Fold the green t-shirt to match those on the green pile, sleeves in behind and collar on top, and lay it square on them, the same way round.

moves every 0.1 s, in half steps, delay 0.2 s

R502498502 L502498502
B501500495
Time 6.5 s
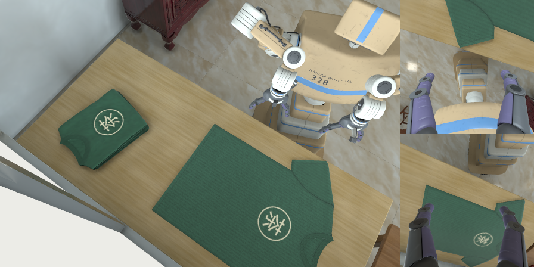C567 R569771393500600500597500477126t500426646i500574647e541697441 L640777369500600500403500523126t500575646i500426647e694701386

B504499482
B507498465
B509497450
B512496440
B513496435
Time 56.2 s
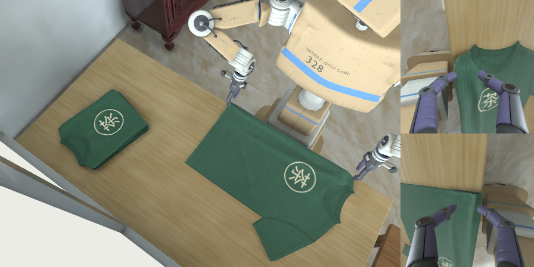C567 R536810426487597481554523581041t500471646i500528647e500716454 L666810339486597482446477419041t500529646i500472647e714718321

R464470445508502494500 L462470445508500494500
R464478445506500494500i500502500 L462480445508500494500t500502500i500498500
R466488449506498496500t500499500 L464490449506500496500
R469496453506500496500i500501500 L467496453504500496500t500501500i500499500
R469498451504500498500 L467496453504500496500e462492491
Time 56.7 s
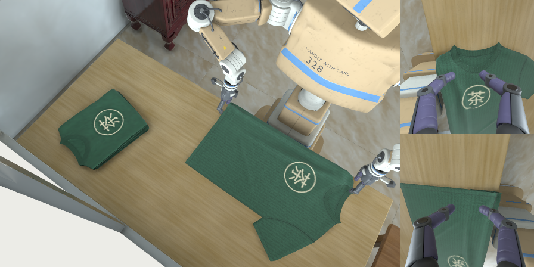C567 R526802412492599488555514582047t500468646i500531647e499708455 L657802324492599489445486418047t500532646i500468647e708708319

R467496451504500498500t500499500i500501500 L465496451504500498500t500501500i500499500e460490493
R467496451504500498500 L463498451504500498500
R467498451504500496500i500501500 L463498451504500496500i500499500
R466496447504500496500 L462496449504500496500
R466498447504500498500t500499500i500501500 L464498449504500498500t500501500i500499500
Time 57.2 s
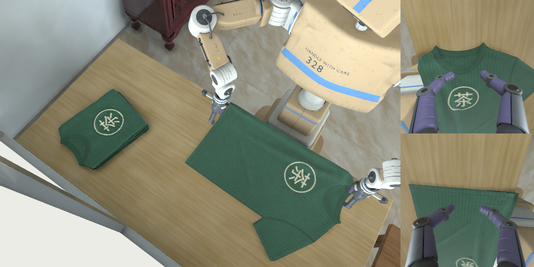C567 R517802399495600494556508583049t500467646i500532647e501706447 L647802310496600494444492417049t500533646i500467647e698706317

R466498447504500498500 L464498449504500498500
R468496449504500498500 L463496451504500498500
R469496453504500498500 L465496453502500498500
R473496459i500501500 L469496459502500498500
R481498469502500500500 L479498471502500498500
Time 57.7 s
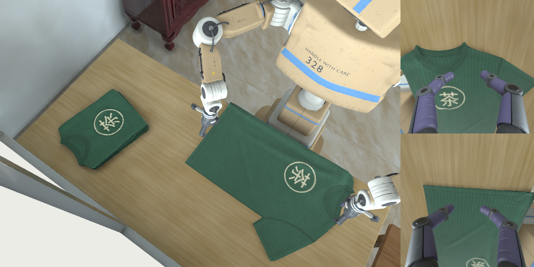C567 R508802384499600499556502583051t500466646i500533647e506707435 L636802296499600499444498417051t500534646i500467646e683707316

R487498480 L485496480
R494496490500500500500
L500496500
hold
R502498504 L502498502
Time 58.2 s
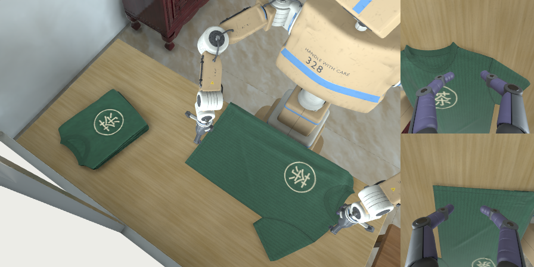C567 R504802378500600500555500583051t500466646i500534647e511708426 L632802290500600500444500417051t500534646i500467646e673708318

hold
hold
hold
L502496504
R502496504
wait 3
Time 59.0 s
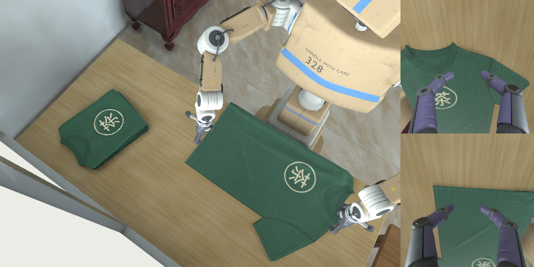C567 R504802378500600500555500583051t500466646i500534647e511708427 L632802290500600500444500417051t500534646i500467646e673708318

R502502502 L502502504
R502514502e504522494 L502514504e492524502
R502530504e502542496 L502530504e494542500
R502544504e500558496 L504544502e494558500
R502540502e502556494 L502540502e494554500
R502534502e500550496 L502534502e494548500
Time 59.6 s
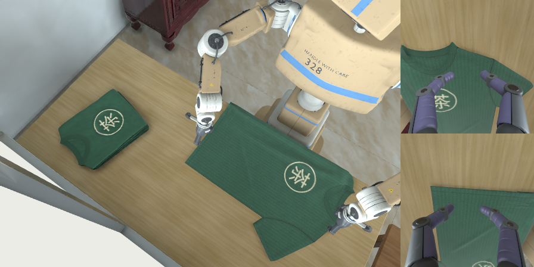C567 R504807378500600500555500583051t500466646i500534647e510712427 L632807290500600500444500417051t500534646i500467646e673712318

R502536504e500550496 L502536504e494548500
R502538504e500552496 L502538504e494552500
R502532502e502548494 L502532502e494548500
R502530502e502544494 L502530502e494544500
R502526502e502542494 L502526504e494540498
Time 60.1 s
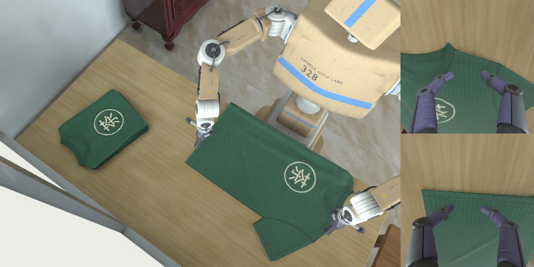C567 R504818378500600500556500583051t500466646i500534647e510726427 L632818290500600500444500417051t500534646i500467646e674726317

R502518502e500540496 L502518504e496538498
Re502524496 L502504502e496524498
hold
hold
hold
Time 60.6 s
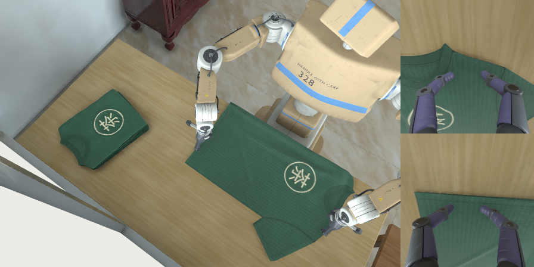C567 R504823378500600500556500583051t500466646i500534647e509736428 L632823290500600500444500417051t500534646i500467646e675735317

hold
R502500502 L500502502
R500504502 L500504502
R500506502e506500488 L500506500e484498502
R500508502e508498488 L498508498e480498501
R500510500e508500488 L498508498e482502503
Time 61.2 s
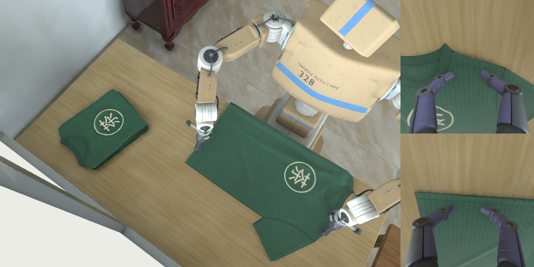C567 R504824378500600500556500583051t500466646i500534647e509736428 L632824290500600500444500417051t500534646i500467646e674736317

R498510500i500499500e508502488 L498510500t500499500i500501500e480504503
R500510500 L498510500i500501500
R500510502 L498510498i500501500
R500508502 L500508500i500499500
R500504500 L500504500i500499500
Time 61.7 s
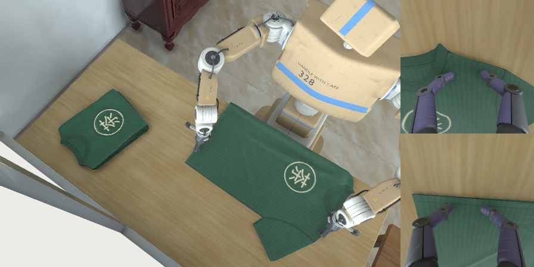C567 R503827377500600500555500583051t500466646i500533647e510736426 L631827289500600500444500417050t500534646i500467646e671735317

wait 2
Li500501500
L502500502
R502500504t500501500
L502500504t500501500
R500500502
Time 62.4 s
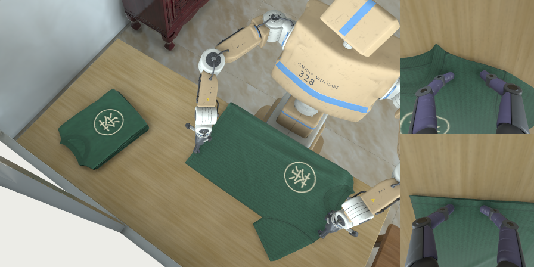C567 R503829377500600500555500583051t500466646i500533647e510736425 L630829288500600500444500417050t500533646i500467646e670736318

hold
hold
Rt500501500i500498500 L500500502
Rt500507499i500490498 Lt500492499i500511499
Rt500512497i500482496 Lt500485497i500521495
Rt500515497i500479495 Lt500481495i500527492
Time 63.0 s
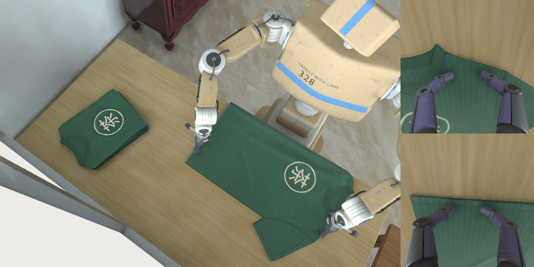C567 R503829377500600500556500583049t500467646i500533647e511737425 L630829288500600500444500417050t500533646i500467646e670737318

Rt500510498i500487497 Lt500487497i500518495
Rt500505500i500496500 Lt500494500i500506500
Rt500501501i500501502 Lt500500502i500498503
Ri500503503 Lt500501502i500496504
Rt500499501i500503502 Lt500502502i500496503
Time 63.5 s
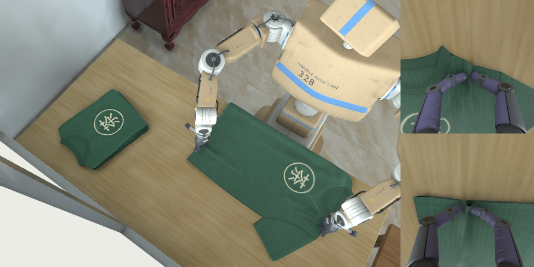C567 R502829377500600500555500583016t500482644i500514643e510737426 L630829288500600500444500417007t500515643i500491641e670737318

Rt500496501i500505501 Lt500504501i500493502
Rt500492502i500509502 Lt500510502i500488502
Rt500490502i500512502 Lt500513502i500485502
Rt500491501i500511501 Lt500512502i500486502
Rt500492501i500509501 Lt500509501i500488501
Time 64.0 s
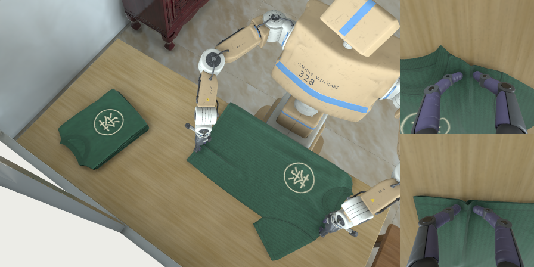C567 R502829377500600500556500583027t500477645i500521646e510737426 L630829288500600500444500417023t500521645i500481645e670737318

Rt500494500i500507500 Lt500507500i500490501
Ri500506501 Lt500506500i500491501
Rt500499500i500501500 Lt500501500i500499501
Rt500508499i500490499 Lt500491499i500511499
R504500504t500516496i500479494 Lt500482496i500523494
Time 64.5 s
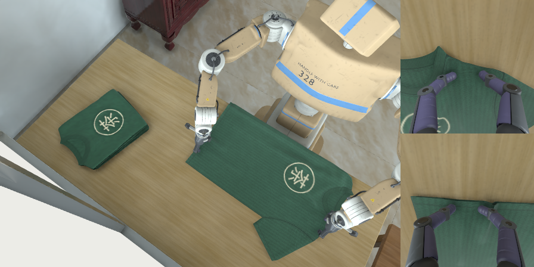C567 R502829377500600500556500583043t500469646i500529646e510737426 L630829288500600500444500417044t500531646i500471646e670737318

Rt500523492i500469488 Lt500475492i500533487
Rt500516495i500479492 Lt500483495i500523491
Rt500505500i500494500 Lt500493499i500507498
Rt500500502i500501503 Lt500498501i500501501
Rt500494503i500508504 Lt500505503i500493504
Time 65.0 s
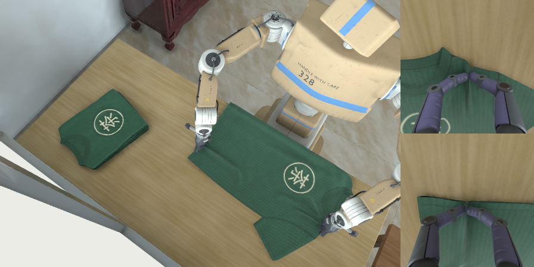C567 R503829377500600500556500583001t500488641i500506639e510737426 L630829288500600500444500417001t500511641i500494640e670737318

Rt500488503i500516505 Lt500512503i500484505
Rt500488503i500517504 Lt500514503i500482505
Rt500490502 Lt500512502i500487503
Rt500492502i500508502 Lt500509502i500492502
Ri500506502 Li500494501
Rt500497501i500503501 Lt500504501i500496501
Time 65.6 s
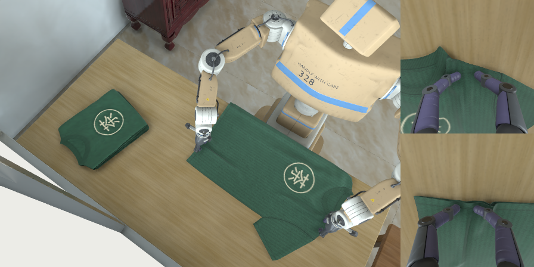C567 R503829377500600500556500583028t500477645i500521645e510737426 L630829288500600500444500417027t500523645i500479645e670737318

Rt500503499i500497499 Lt500498500i500503500
Rt500509498i500488497 Lt500492498i500511497
Rt500513496i500482494 Lt500487496i500517494
Rt500512497i500483495 Lt500488497i500516495
Rt500511497i500486495 Lt500491498i500511497
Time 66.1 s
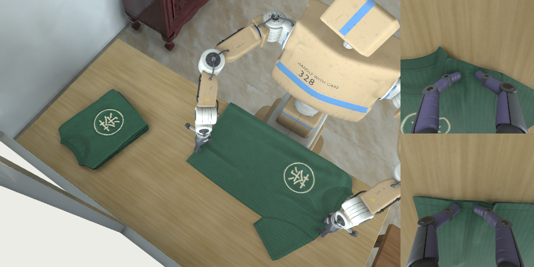C567 R503829377500600500556500583021t500479645i500517645e510737426 L630829288500600500444500417022t500521645i500483645e670737318

Rt500504500i500496500 Lt500497500i500503501
Rt500501500i500500501 Lt500500501i500499502
Rt500498502i500504503 Lt500501502i500497503
Rt500496503i500509504 Lt500501501i500496502
Rt500495503i500508504 Lt500504502i500492503
Rt500498501i500501501 Li500493503
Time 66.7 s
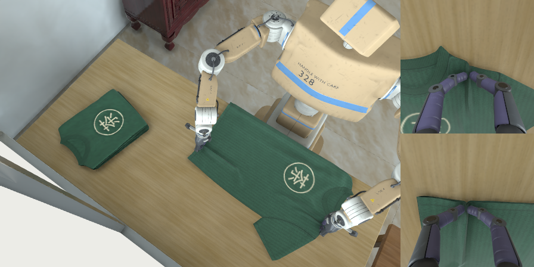C567 R503829377500600500556500583004t500487644i500508643e510737426 L630829288500600500444500417003t500512644i500492644e670737318

Rt500502499i500494498 Lt500503502i500496502
Rt500510496i500483493 Lt500498501i500502501
Rt500518492i500474486 Lt500497501
Rt500519490i500473484 Lt500496501i500503501
Rt500519490i500473484 Lt500496500i500504500
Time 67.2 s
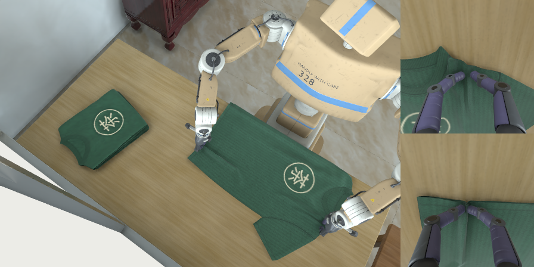C567 R503829377500600500556500583001t500489644i500506643e510737426 L630829288500600500444500417009t500514646i500488646e670737318

Lt500495500i500504500
L504502504t500495500i500505500
Rt500519490 Lt500495500
Lt500500499i500505500
Lt500493497i500509496
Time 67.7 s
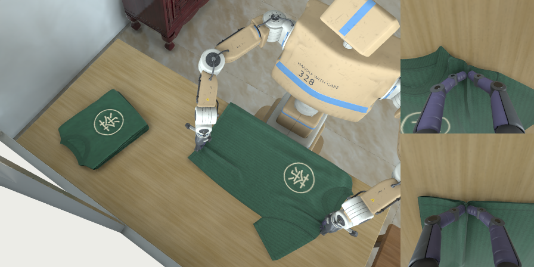C567 R503829377500600500556500583000t500489644i500506644e510737426 L630829288499600500444500417001t500509647i500492647e670736318

Lt500483492i500522488
Lt500475486i500532479
Lt500474485i500535477
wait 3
L504496504
L502488504i500534477
L502484502t500481489i500527484
L502482502t500494496i500509494
L502484504t500506500i500494500
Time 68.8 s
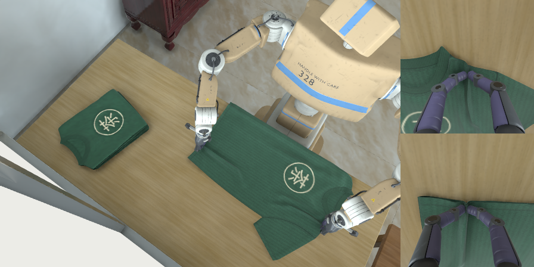C567 R503829377500600500556500583000t500489644i500506644e510737426 L630828288500600500444500417000t500508646i500493647e670736318

L502488504
Lt500512501i500486501
L502494502i500490500
Lt500505500i500494500
L502496504
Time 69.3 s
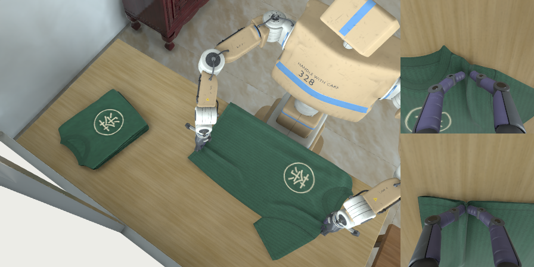C567 R503829377500600500556500583000t500489644i500506644e510737426 L630825288500600500444500417012t500515646i500487646e671734317

hold
Lt500503500i500496500
hold
Li500497500
hold
Lt500505500i500496500
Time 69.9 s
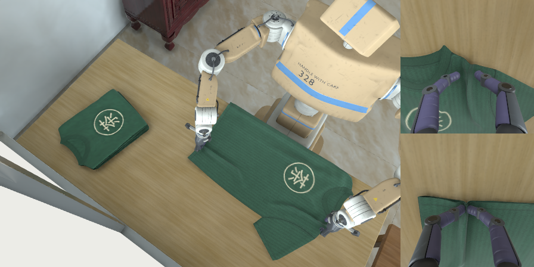C567 R503829377500600500556500583000t500489644i500506644e510737426 L630825288500600500444500417029t500523646i500478646e671734317

hold
hold
Li500498500
Lt500504500i500495500
hold
L502498502
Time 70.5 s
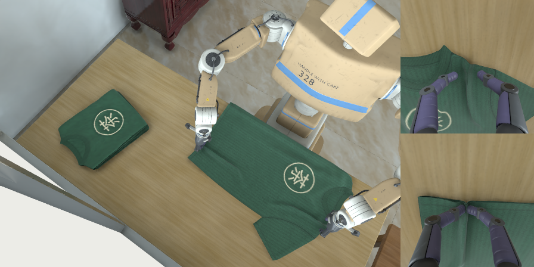C567 R503829377500600500556500583000t500489644i500506644e510737426 L630825288500600500444500417038t500528646i500473646e671734317

hold
L502498504t500503500i500496500
Ri500473483 L502500504i500497500
L502504504
L502506502
L502506502
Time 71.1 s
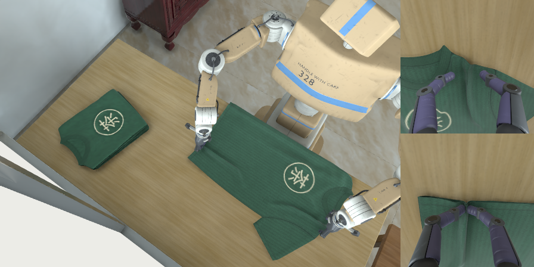C567 R503829377500600500556500583000t500489644i500506644e510737426 L630825288500600500444500417049t500533646i500467646e671734317

L502508504
L504508504
L504506504
L502504502
L500504502
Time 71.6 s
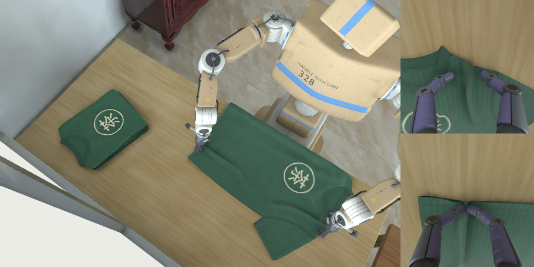C567 R503829377500600500556500583000t500489644i500506644e510737426 L630828288500600500444500417051t500534646i500467646e670736318

hold
L502502504t500501500
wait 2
Li500499501
Lt500499500i500500501
Lt500494499i500507499
Lt500490498i500514498
Lt500488497i500518496
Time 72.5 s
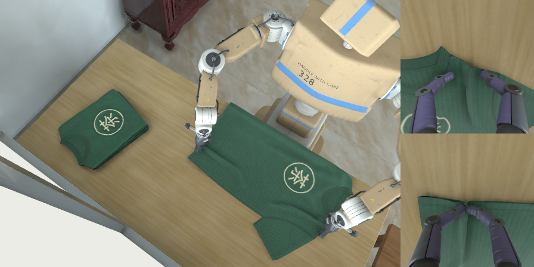C567 R503829377500600500556500583000t500489644i500506644e510737426 L630829288500600500444500417051t500534646i500467646e670737318

Lt500490498
Li500507499
Lt500498501i500501501
Li500498502
Li500497502
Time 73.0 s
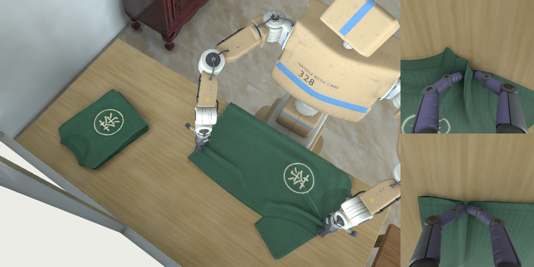C567 R503829377500600500556500583000t500489644i500506644e510737426 L630829288500600500444500417021t500521643i500483643e670737318

Lt500501501
Li500497501
Lt500504502i500494502
Lt500507501i500491502
Lt500508501i500491502
Lt500508501i500491502
Li500492502
Lt500504501i500492502
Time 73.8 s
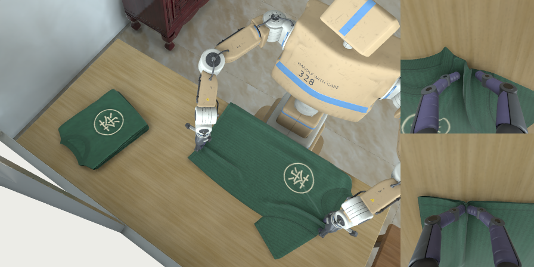C567 R503829377500600500556500583000t500489644i500506644e510737426 L630829288500600500444500417031t500525645i500478645e670737318

Li500492502
Lt500498500i500501500
Lt500493498i500509498
Lt500488497i500517496
Lt500488497i500518495
Lt500493499i500510498
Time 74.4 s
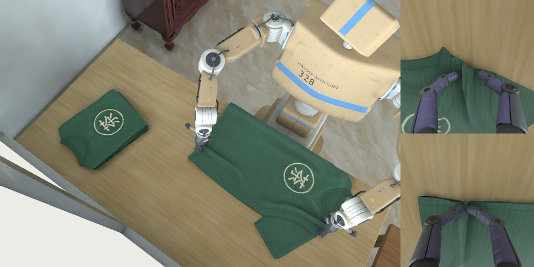C567 R503829377500600500556500583000t500489644i500506644e510737426 L630829288500600500444500417035t500527646i500475646e670737318

Li500503500
Lt500501501i500496502
Lt500505502i500490503
Lt500507502i500487503
Lt500508502i500488503
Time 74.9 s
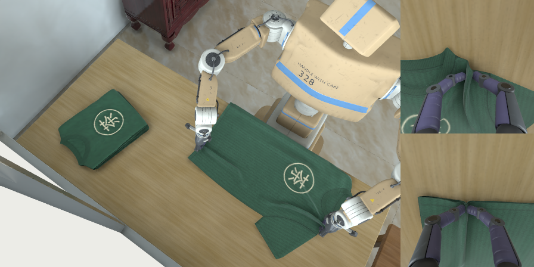C567 R503829377500600500556500583000t500489644i500506644e510737426 L630829288500600500444500417011t500517644i500490643e670737318

Lt500507502i500490503
Lt500502501i500497502
Lt500496499i500505499
Lt500491498i500512497
Lt500489497i500514495
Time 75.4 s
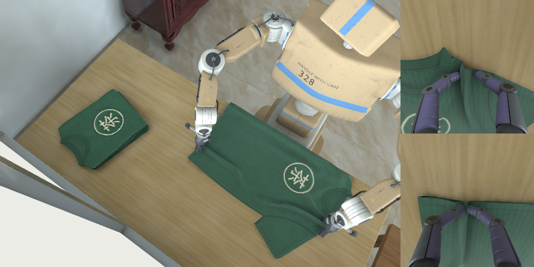C567 R503829377500600500556500583000t500489644i500506644e510737426 L630829288500600500444500417029t500524646i500479646e670737318

Lt500493499i500509498
Lt500498500i500503500
Lt500501501i500498502
Lt500503502i500494503
Lt500504502i500492503
Li500496502
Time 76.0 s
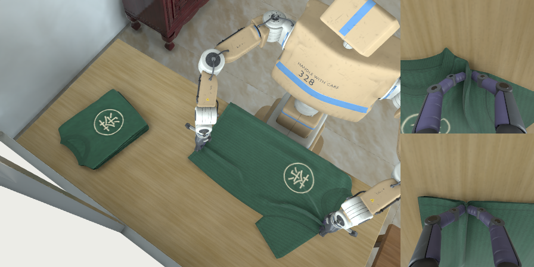C567 R503829377500600500556500583000t500489644i500506644e510737426 L630829288500600500444500417007t500514644i500490643e670737318

Lt500499500i500502500
Lt500496499i500508498
Lt500493498i500511496
Lt500492497i500512495
Lt500491497i500513495
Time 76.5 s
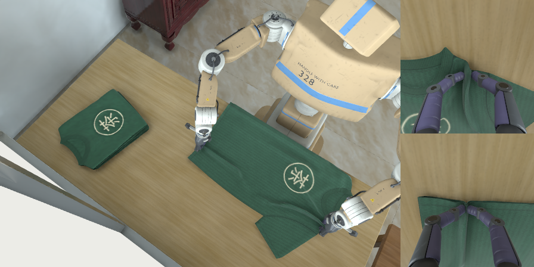C567 R503829377500600500556500583000t500489644i500506644e510737426 L630829288500600500444500417009t500515645i500489645e670737318

Lt500490496i500515493
Lt500483492i500525486
Lt500481490i500527484
Lt500481490
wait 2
R502494504 L504494504
R502488504 L504488504
R502482506 L506482504
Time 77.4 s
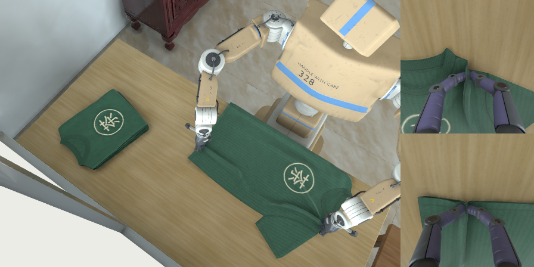C567 R503829377500600500555500583000t500489644i500506644e510737426 L630829288500600500444500417001t500510644i500493644e670737318

R504478508 L506478504500500498500
R504474510502500498500e502478498 L508474506502500498500
R506470512e502472496 L510470508e502476498
R508466512e498470502 L512466510e506470496
R508464514502502498500e498470500 L512464514502500498500
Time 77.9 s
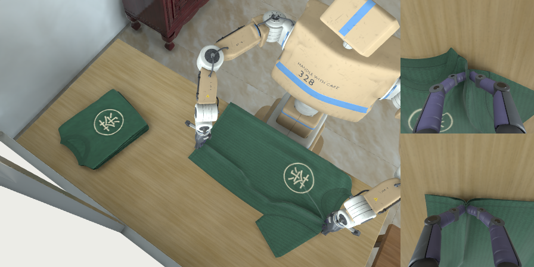C567 R503824379500600501555499583000t500489644i500506644e509733427 L631824289500600501444501417001t500510644i500493644e671734317

R510462516504502498500e500470498 L512462516504500498500i500527483
R512460516504500496500e504468500 L511462518504500498500e502468500
R512458516504498496500e504466498 L513460520504500496500e500460504
R513462518506500496500e506468498 L517462525506500496500e500464504
R513460520506500496500e506466500 L517462525506500496500
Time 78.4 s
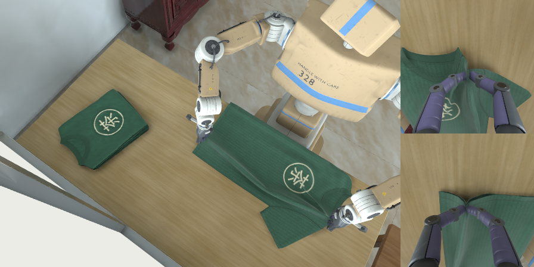C567 R505815382502600503556496583000t500489644i500506644e508724430 L634815292502600503444503417001t500510644i500493644e675726317

R513460520506500496500 L517464525504500496500
R515462522506500498500 L517464527504500496500e508472504
R515462522506500498500e504474504 L517464527506500496500e506468506
R515462522504500496500e506468504 L517464525506500496500e502468508
R515462522504500496500e506468506 L517462525e506468508
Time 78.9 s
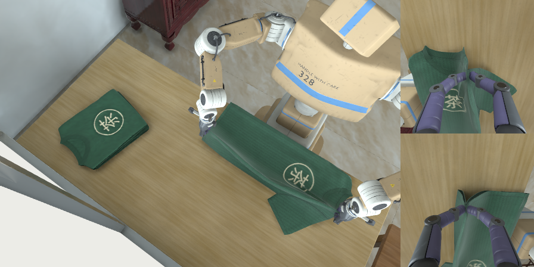C567 R509805387505600508555491583000t500489644i500506644e508716432 L638806299505600507444509417000t500510644i500493644e679717317

R515464524504500496500e508472506 L517464525504500498500e506472506
R515464524506500496500e508468506 L517464525506500496500e504470510
R515464524 L517464525506500496500e502470510
R517466525504500498500 L515464524504500496500e504472510
R517464525504500496500e508474508 L517464527504500496500
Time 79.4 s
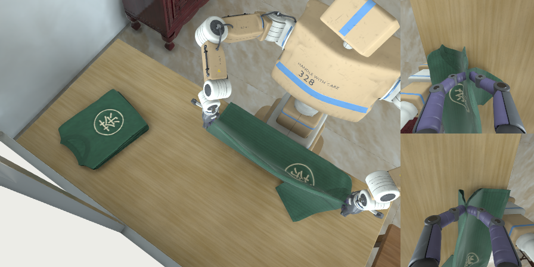C567 R512795393508599512555486582000t500489644i500506644e509707436 L642796305508599511445514418000t500510644i500493644e683708319

R517464527506500496500e512468508 L517464527504500496500
R519466527e510474508 L517464527506500498500e506472512
R519468527504500498500e506480510 L517466527506500498500e506472512
R517468529504500496500e508478510 L517468527504500496500e508478510
R517470529506500496500e512474510 L519468529504500496500e508478512
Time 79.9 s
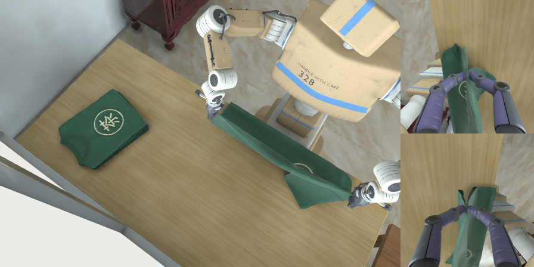C567 R517787399510598515555482582000t500489644i500506644e510700440 L647787311510598515445518419000t500510644i500493644e686701322

R519472529e510478510 L519470529504500498500e510472516
R521470529504500498500e506482514 L519470529504500498500
R521470531504500496500e504484516 L521470531504500496500
R519472531504500496500e508480516 L521470531504500496500
R521472531e511476518 L521472533504500498500e516480514
